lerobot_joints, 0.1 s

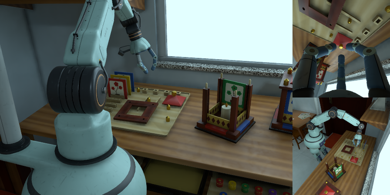R joints -13 51 64 -20 68 25, 620 65 181, -2 -32 -95, 100 -6 0, 27, tips 0 -22 147, 19 11 147, -19 11 146. Torso joints 322. Base. Camera -539 -408 660, 82 35 -45, 36 -93 -6
{"j1.pos": -13.0, "j2.pos": 51.0, "j3.pos": 64.4, "j4.pos": -20.1, "j5.pos": 67.7, "j6.pos": 25.5, "grip.pos": 19, "thumb_x.pos": 0.0, "thumb_y.pos": -21.8, "thumb_z.pos": 146.6, "index_x.pos": 18.6, "index_y.pos": 11.0, "index_z.pos": 146.7, "middle_x.pos": -18.6, "middle_y.pos": 11.1, "middle_z.pos": 146.4, "t1.pos": 321.5, "forward.pos": 0.0, "left.pos": 0.0, "turn_left.pos": 0.0}

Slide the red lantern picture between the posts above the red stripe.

{"j1.pos": -17.4, "j2.pos": 55.3, "j3.pos": 57.7, "j4.pos": -20.5, "j5.pos": 70.6, "j6.pos": 27.1, "grip.pos": 19, "thumb_x.pos": 0.0, "thumb_y.pos": -22.0, "thumb_z.pos": 146.2, "index_x.pos": 18.5, "index_y.pos": 11.2, "index_z.pos": 146.8, "middle_x.pos": -18.2, "middle_y.pos": 11.7, "middle_z.pos": 146.5, "t1.pos": 321.5, "forward.pos": 0.0, "left.pos": -0.1, "turn_left.pos": 0.0}
